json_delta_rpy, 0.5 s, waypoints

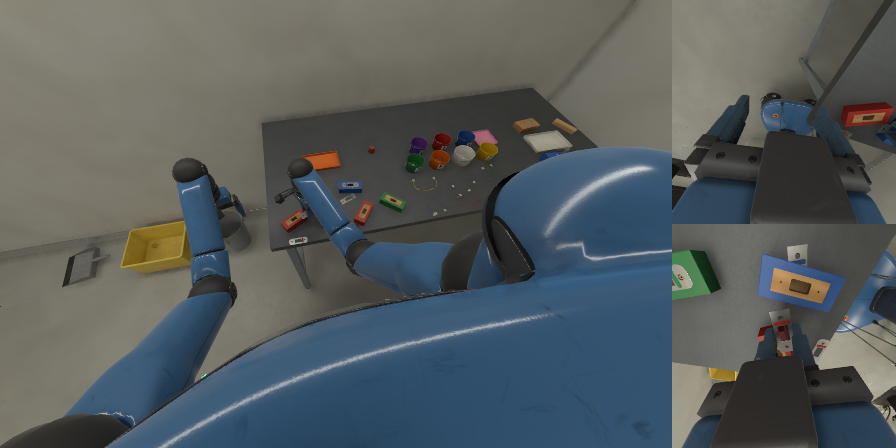R 560 -113 58, -1 1 -100, -97 -23 0, 25. L 604 160 125, 0 0 -100, 0 -100 0, 94. Camera 90 -26 788, 45 -19 -87, -40 -92 0

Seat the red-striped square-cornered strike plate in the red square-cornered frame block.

{"right": {"position": {"x": 4.3, "y": 57.5, "z": -7.3}, "rotation": {"roll": -0.5, "pitch": -0.3, "yaw": 3.3}, "grip": 0.24}, "left": {"position": {"x": 0.3, "y": -0.2, "z": -0.3}}}
